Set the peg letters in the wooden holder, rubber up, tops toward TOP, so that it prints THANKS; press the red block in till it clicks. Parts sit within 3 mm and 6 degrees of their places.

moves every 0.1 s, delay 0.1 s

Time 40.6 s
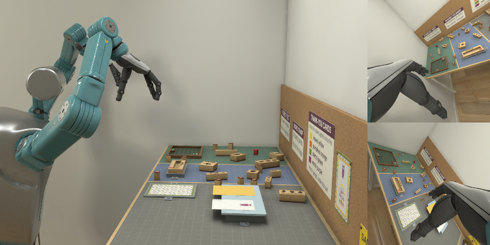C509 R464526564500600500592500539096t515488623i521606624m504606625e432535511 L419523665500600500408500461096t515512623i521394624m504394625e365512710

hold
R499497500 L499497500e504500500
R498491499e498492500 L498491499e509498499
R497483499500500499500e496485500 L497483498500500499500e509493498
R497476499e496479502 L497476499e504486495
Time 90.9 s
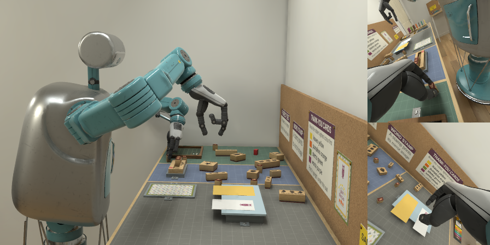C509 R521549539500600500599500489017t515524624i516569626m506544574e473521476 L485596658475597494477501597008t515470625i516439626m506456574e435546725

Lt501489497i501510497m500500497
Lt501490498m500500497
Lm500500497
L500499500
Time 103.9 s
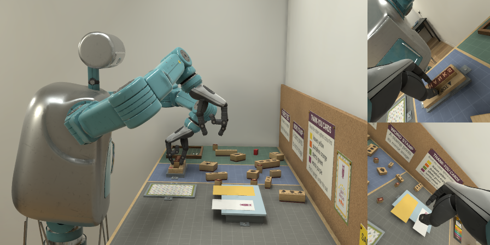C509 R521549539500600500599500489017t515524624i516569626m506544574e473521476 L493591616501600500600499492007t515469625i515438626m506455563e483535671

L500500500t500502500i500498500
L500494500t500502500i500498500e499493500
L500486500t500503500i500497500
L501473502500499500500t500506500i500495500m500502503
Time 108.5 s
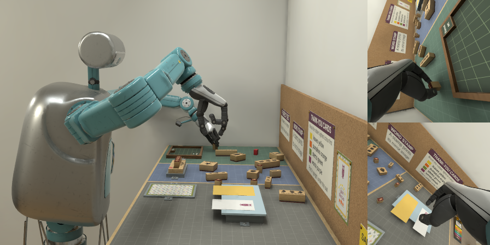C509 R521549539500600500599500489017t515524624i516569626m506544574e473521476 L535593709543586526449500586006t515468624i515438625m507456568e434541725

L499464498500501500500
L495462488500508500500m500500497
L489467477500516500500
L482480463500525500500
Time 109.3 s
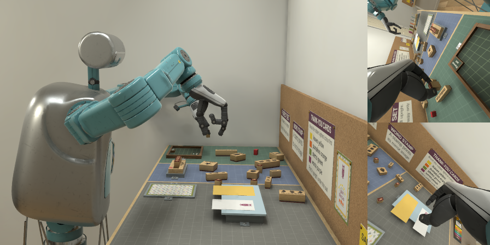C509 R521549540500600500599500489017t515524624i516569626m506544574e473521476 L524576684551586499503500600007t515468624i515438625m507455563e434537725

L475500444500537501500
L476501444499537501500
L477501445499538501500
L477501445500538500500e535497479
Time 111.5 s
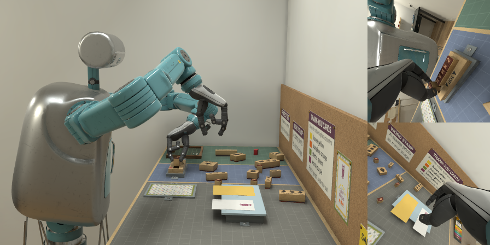C509 R521549539500600500599500489017t515524624i516569626m506544574e473521476 L493588612495587450600500491007t515468624i515438625m507455563e478541686

L500504500
L500504500
L500506500
L500507500
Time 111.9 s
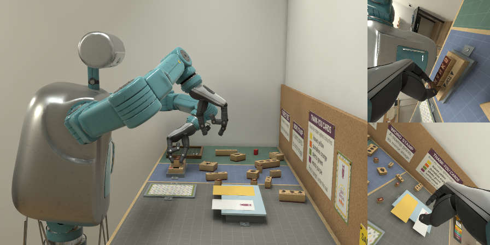C509 R521549539500600500599500489017t515524624i516569626m506544574e473521476 L493589612496587451600499491006t514467624i515437625m507455563e478542686

L500506501
L500503503
L500502502
L501502501
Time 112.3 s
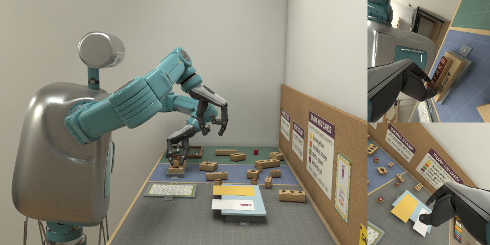C509 R521549539500600500599500489017t515524624i516569626m506544574e473521476 L493591613496587451600499491006t514467624i515437625m507455563e478543686

L501502500
hold
hold
hold
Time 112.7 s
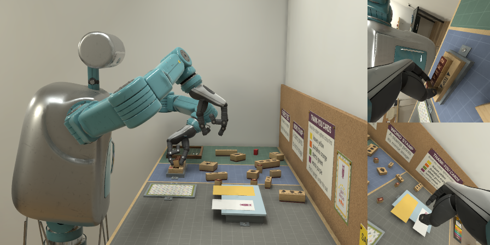C509 R521549539500600500599500489017t515524624i516569626m506544574e473521476 L493591613496587451600499491006t514467624i515437625m507455563e478543686

hold
L500500500500500501500
L500498499
L500495499
L500491499
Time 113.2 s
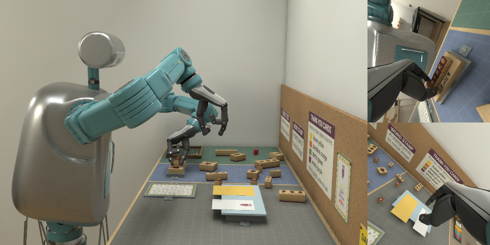C509 R521549539500600500599500489017t515524624i516569626m506544574e473521476 L493590613495587451600500491007t515467624i515437625m507455563e478543686

L499491497500501500500e502492497
L499494495500502500500
L499497496
hold
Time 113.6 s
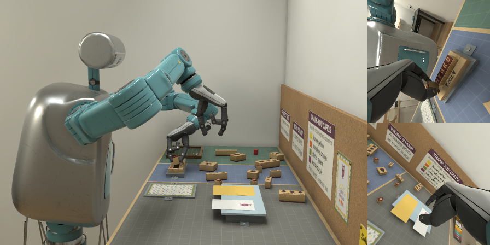C509 R521549539500600500599500489017t515524624i516569626m506544574e473522476 L493588611495587451599500489007t515467624i515437625m507455563e479541685

hold
hold
hold
L501493500501500506500
L505486500501500511500
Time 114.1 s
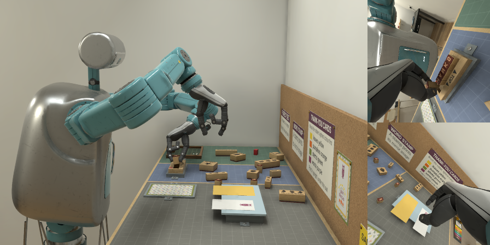C509 R521549540500600500599500489017t515524624i516569626m506544574e473522476 L493586611492587451599503489007t515467624i515437625m507455563e479541684

L518482498501500510500
L532483497502500507500
L540496496e512498458
L541513496e510505454
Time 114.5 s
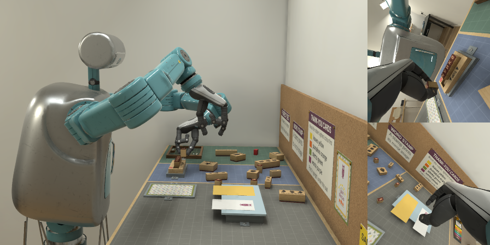C509 R521549539500600500599500489017t515524624i516569626m506544574e473521476 L504581610482586453598515489007t515467624i515437625m507455563e484540670

L528528498e506513465
L512536499501500499500e502518483
L503532500e500516494
L501522500e500511498
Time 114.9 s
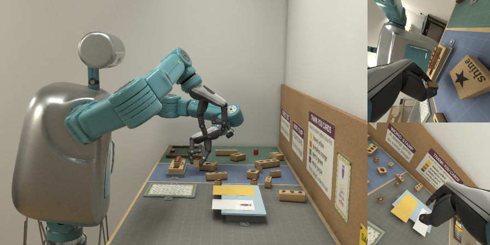C509 R521549540500600500599500489017t515524624i516569626m506544574e473521476 L512592610481586453598515489007t515467624i515437625m507455563e485545661

L500512500e500505500
L499508500
L500504500
L501503500
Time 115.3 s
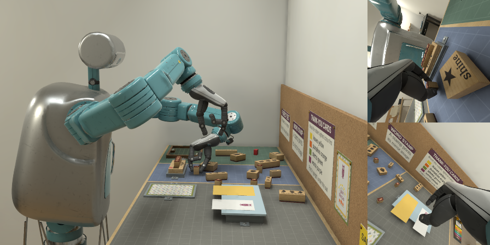C509 R521549539500600500599500489017t515524624i516569626m506544574e473522476 L512597610482587453598515489007t515467624i515437625m507455563e485548660

L500503500
hold
hold
hold
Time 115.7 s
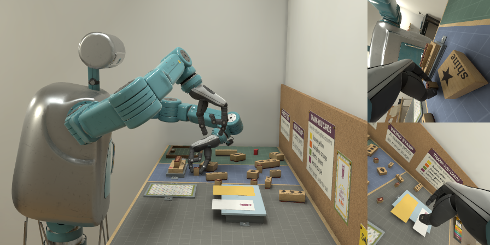C509 R521549539500600500599500489017t515524624i516569626m506544574e473522476 L512598610482587454598514489007t515467624i515437625m507455563e485549660

Lt500496499i501505499
Lt500499500i500501500
Lt500501500i500499500
Lt500501500i500498500
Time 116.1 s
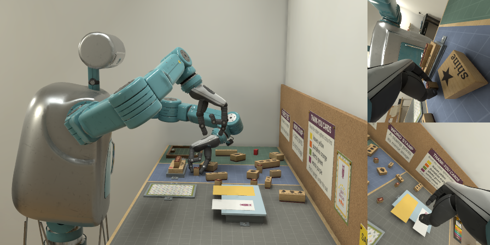C509 R521549539500600500599500489017t515524624i516569626m506544574e473522476 L512598610482587454598514489008t515468624i515436626m507455563e485549660

Lt500502500i500498500
Lt500503500i500497500
Lt500506500i500495500m500501504
Li500497500m500501506
hold
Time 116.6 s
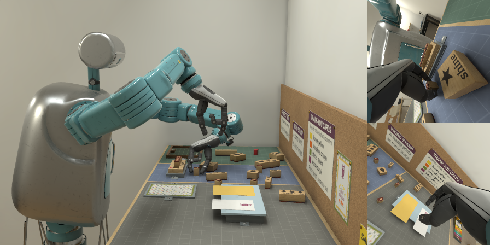C509 R521549539500600500599500489017t515524624i516569626m506544574e473522476 L512598610482587454598514489013t515472625i515432625m507455563e485549660

Lm499500506
Lm499500506
L500501500
L500498500
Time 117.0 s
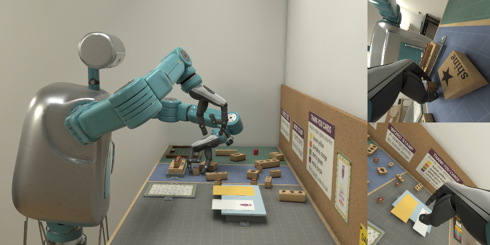C509 R521549539500600500599500489017t515524624i516569626m506544574e473522476 L512598610482587454598514489017t514475624i515431626m506456571e485549660

L500492500
L500481500500500499500m500500501
L500470500500500497500
L499465498505501494500e500473504
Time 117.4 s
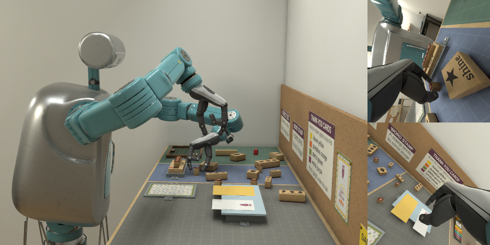C509 R521549539500600500599500489017t515524624i516569626m506544574e473522476 L512594610483587453598514489017t514475624i515431626m506456573e485547661

L499466494518502492500e500465485
L499477490528503491500e500471466
L499496488532503491500e499485457
L499510490526502492500e498494464
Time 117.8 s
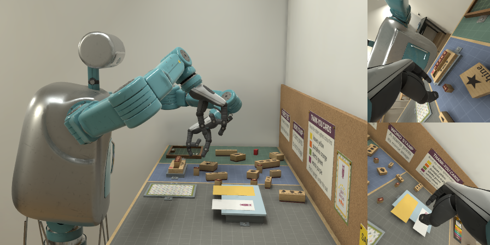C509 R521549539500600500599500489017t515524624i516569626m506544574e473521476 L512581608493598481599504488017t515475624i515431626m506456574e485534651

L499515495514501495500
L500512499505500497500
L500506501501500499500
L500502500
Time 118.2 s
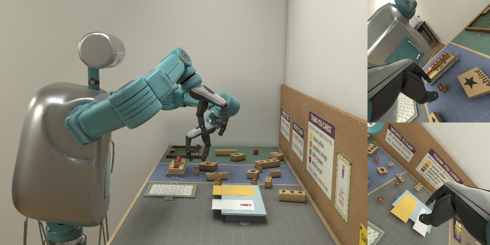C509 R521549539500600500599500489017t515524624i516569626m506544574e473521476 L512586607500600500599500488017t515475624i515431626m506456574e485534646

hold
hold
hold
L499504502
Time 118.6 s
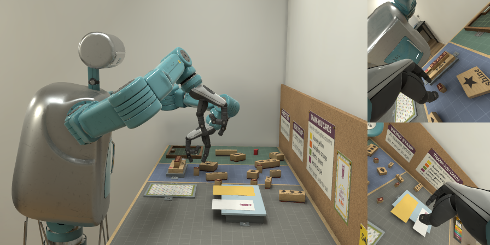C509 R521549539500600500599500489017t515524624i516569626m506544574e473521476 L512587607500600500599500488017t515475624i515431626m506456574e485535646

L498508505499499500500
L499514506499498500500
L499518505t501497500i500503500
L499517502t501495500i500506500
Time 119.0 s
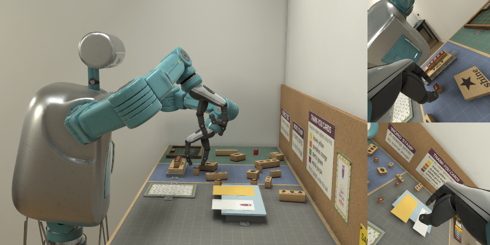C509 R521549540500600500599500489017t515524624i516569626m506544574e473521476 L511592609500600499599500489016t515475624i515431626m506456574e486537650

L499512501t501495500
L500507500t500495500i500506500e501508500
Lt500496500i500506500
Lt500496500i501506500
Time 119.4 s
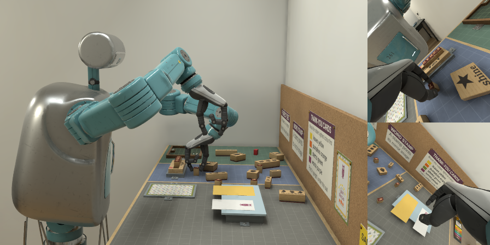C509 R521549539500600500599500489017t515524624i516569626m506544574e473521476 L511596609500600499599500489008t515470625i515437626m506456574e486540650

Lt500498499i500504499
Lt500493497i501507497m500500497
Lt501492497i501508497
Lt501490498m500500497
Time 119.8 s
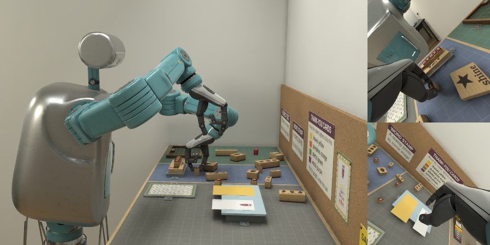C509 R521549539500600500599500489017t515524624i516569626m506544574e473521476 L511596609500600499599500489007t515470624i515439625m506456573e486540650

Li501508498m500500497
L500499500m500500497
L500494500m500500497
L500486500
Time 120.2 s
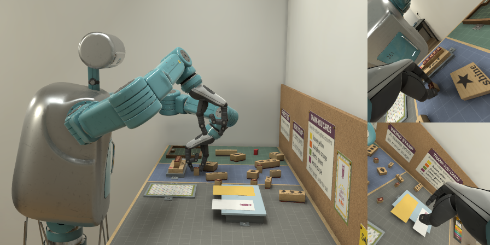C509 R521549539500600500599500489017t515524624i516569626m506544574e473521476 L511595609500600499599500489007t515469624i515438626m506456569e486540650

L500474500t501492498m500500497
L497466501
L480468502e498480519
L463478503500499500500m500500497e497482533
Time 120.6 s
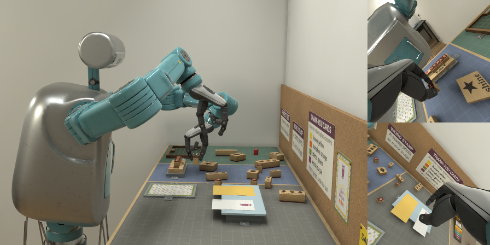C509 R521549539500600500599500489017t515524624i516569626m506544574e473521476 L510584609500600499599500489007t515469625i515438626m506456566e485536651

L458495504e497492533
L464511504500499501500e498504526
L478517502e499508515
L491516501m500499499e500508506
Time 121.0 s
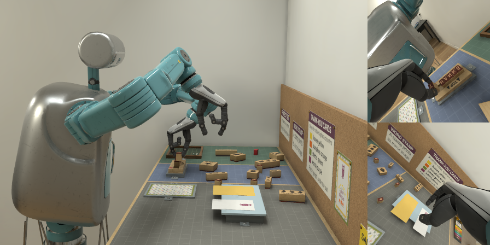C509 R521549540500600500599500489017t515524624i516569626m506544574e473521476 L494583610501600499600499490007t515469625i515438626m506456564e484532664

L498510500
hold
hold
hold
hold
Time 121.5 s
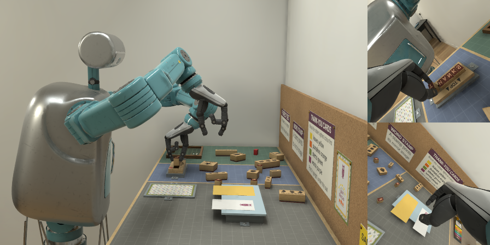C509 R521549539500600500599500489017t515524624i516569626m506544574e473521476 L493587611500600499600500491007t515469625i515438626m506455563e484534665

L500501501
L499503503
L499504503
L500504501
L501504500
